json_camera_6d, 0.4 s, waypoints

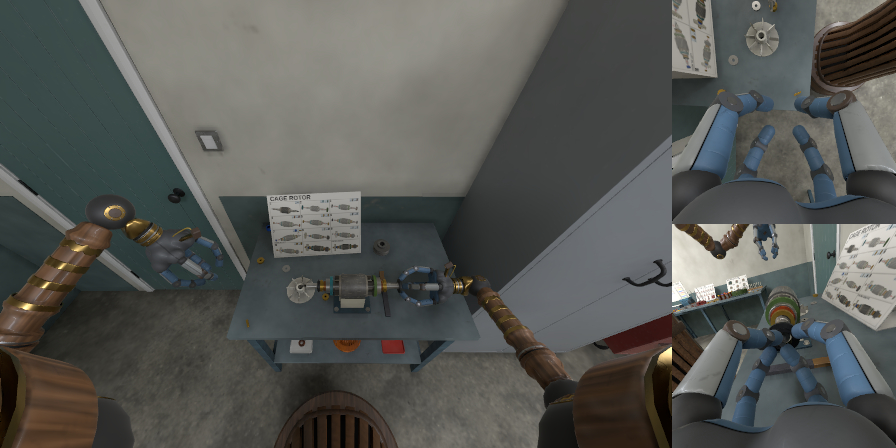R 260 237 859, -100 0 0, 1 20 98, 4, tips 0 -16 173, 28 1 179, -1 7 166, -28 -2 179. L -399 149 702, 42 63 65, 67 27 -69, 48, tips 0 34 179, 34 0 179, 0 -34 179, -34 0 179. Base. Head 0 46. Camera 895, 0 -69 -72
{"right": {"position": [0.260, 0.237, 0.859], "rotation": [0.000, -0.979, 0.202, 0.005, 0.202, 0.979], "gripper": 0.004, "thumb": [0.000, -0.016, 0.173], "index": [0.028, 0.001, 0.179], "middle": [-0.001, 0.007, 0.166], "ring": [-0.028, -0.002, 0.179]}, "left": {"position": [-0.399, 0.149, 0.702], "rotation": [0.606, -0.733, 0.309, 0.673, 0.266, -0.690], "gripper": 0.048, "thumb": [0.000, 0.034, 0.179], "index": [0.034, 0.000, 0.179], "middle": [0.000, -0.034, 0.179], "ring": [-0.034, 0.000, 0.179]}, "base": [0.000, 0.000, 0.000], "head": [-0.002, 0.804]}

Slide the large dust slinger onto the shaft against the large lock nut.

{"right": {"position": [0.228, 0.237, 0.856], "rotation": [-0.001, -0.979, 0.203, 0.000, 0.203, 0.979], "gripper": 0.000, "thumb": [0.000, -0.009, 0.169], "index": [-0.002, 0.000, 0.161], "middle": [0.000, 0.000, 0.164], "ring": [0.003, 0.000, 0.161]}, "left": {"position": [-0.399, 0.149, 0.701], "rotation": [0.606, -0.733, 0.309, 0.673, 0.266, -0.690], "gripper": 0.049, "thumb": [0.000, 0.034, 0.179], "index": [0.034, 0.000, 0.179], "middle": [0.000, -0.034, 0.179], "ring": [-0.034, 0.000, 0.179]}, "base": [0.000, 0.000, -0.001], "head": [-0.004, 0.807]}
